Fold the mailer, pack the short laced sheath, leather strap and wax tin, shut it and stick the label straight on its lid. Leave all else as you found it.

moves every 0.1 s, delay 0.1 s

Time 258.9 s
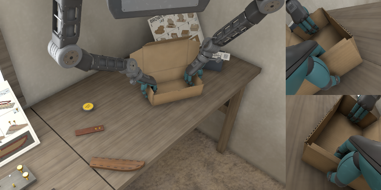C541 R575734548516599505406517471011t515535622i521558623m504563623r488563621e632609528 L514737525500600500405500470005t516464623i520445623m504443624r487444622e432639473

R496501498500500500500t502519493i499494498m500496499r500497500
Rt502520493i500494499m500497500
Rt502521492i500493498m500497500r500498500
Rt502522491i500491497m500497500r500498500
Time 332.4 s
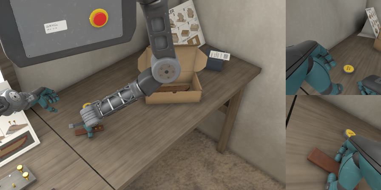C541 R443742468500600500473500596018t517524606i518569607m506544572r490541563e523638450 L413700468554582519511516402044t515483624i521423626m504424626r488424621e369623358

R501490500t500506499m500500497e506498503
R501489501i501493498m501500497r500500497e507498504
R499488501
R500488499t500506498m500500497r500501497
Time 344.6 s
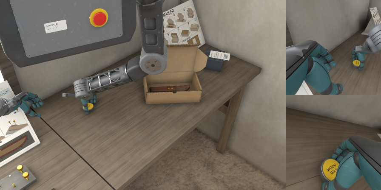C541 R438737505500600500501500600058t515512624i521584625m504585625r488583622e514640465 L398700460554582519511516402044t515483624i521423626m504424626r488424621e342610364

Rt500504500i500495500m500495500r500495500
Ri500495500m500495500r500495500
Rt500499500i500500501m500496500r500495500
Rm500499500r500495500
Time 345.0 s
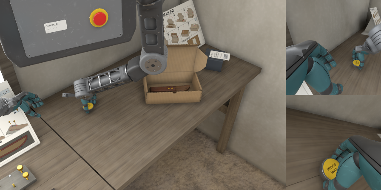C541 R438737505500600500501500600052t515514624i521581625m504580625r488577622e514640465 L398700460554582519511516402044t515483624i521423626m504424626r488424621e342610364

Rt500508500i500496500r500499500
Rt501517498i500492499m500498500
Rt501522496i500488498m500495499
R500500500t501519497m500494499
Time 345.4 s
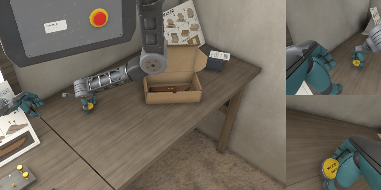C541 R438737505500600500501500600050t515516624i521581626m504580625r488575622e514640465 L398700460554582519511516402044t515483624i521423626m504424626r488424621e342610364

R500492500t501519496i500485498m500492498r500499500
R499481500t501519497e511498503
R499468500m501492499e517497503
R499458501e519496502 L500500500
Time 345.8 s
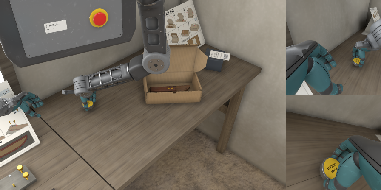C541 R438731505500600500501500600049t515516624i522581625m504579625r488574622e516640466 L398700460554582519511516402044t515483624i521423626m504424626r488424621e342610364

R500454500e519495501
R500457500
R500474500
hold
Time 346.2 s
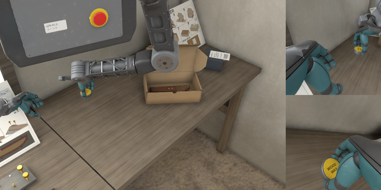C541 R438713505500600500501500600049t515516624i522580625m504579625r488574622e524638466 L398700460554582519511516402044t515483624i521423626m504424626r488424621e341610364

hold
R500500501
R501499499500499500500 L500498500
R507497489500493500500 L499491500500498500500
R514496478500487500500 L497484498500496501500
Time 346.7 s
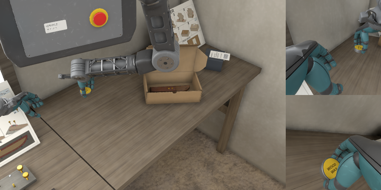C541 R438712505500600500501500600049t515516624i522580625m504579625r488574622e525638466 L397700460554582519511516402044t515483624i521423626m504424626r488424621e342610363

R521495472500484500500 L496481495499494501500
R522493468500481501500t502520496i498487498e538483505 L491478496499492502500
R524492464500477500500e540479508 L488476496499491502500
R528492461500476500500e539476508 L487480494499488503500
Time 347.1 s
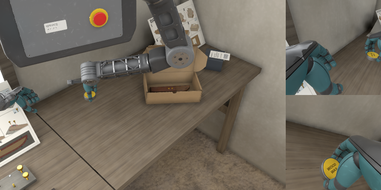C541 R445709494500600500477500597049t515516624i522580625m504579625r488574622e539632467 L395692459551583523519515403044t515483624i521423626m504424626r488424621e360611348

R527492461500476500500e537475509 L484484493499486504500
R528491461500476500500e533474509 L484486492499485504500
R525492463499478500500e527475509 L484487493499485504500
R515495477499487500500 L490493495499491502500
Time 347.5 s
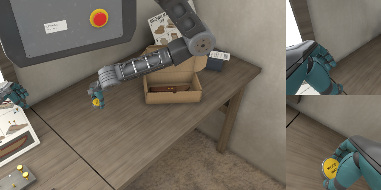C541 R457706477500600501444499583049t516516624i521580625m504579625r488574622e555622470 L388684456541586531537515408044t515483624i521423626m504424626r488424621e382608338

R505499493 L496498499500497501500
hold
R500500500500500500500
hold
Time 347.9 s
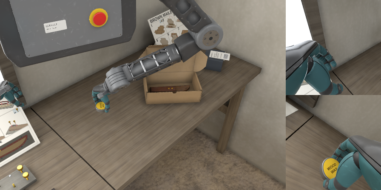C541 R461705471500600500434500576049t516516624i521580625m504579625r488574622e559618471 L385682455537587534545515412044t515483624i521423626m504424626r488424621e391607337

B500499499
B502495495
B505487487
B507478477
